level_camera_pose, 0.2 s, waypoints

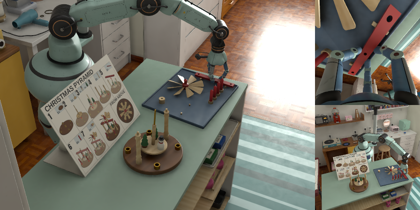R 276 1084 1711, 0 100 0, 52 0 85, 34, tips 0 -25 147, 22 13 147, -21 13 147. Base. Camera 1114, 0 59 81, 100 0 0
R569771678500600500552500585034t500500500i500500500m500500500 B500500500

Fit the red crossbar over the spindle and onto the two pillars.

R569771678500600500552500585013t500510496i489493495m511493495
